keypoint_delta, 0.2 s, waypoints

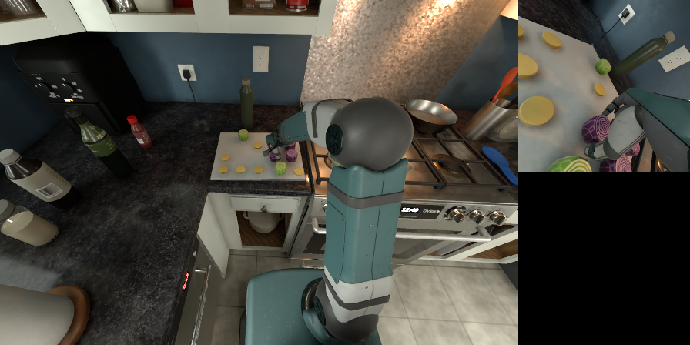R 68 585 596, 14 99 6, -37 0 93, 39, tips 15 9 124, 15 84 125, 6 43 74. Base. Head 0 50. Camera 1539, 0 77 64, 100 0 0

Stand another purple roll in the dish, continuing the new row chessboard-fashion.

R499500500499501504504501496t501503500i500498500m500500500 B500500500
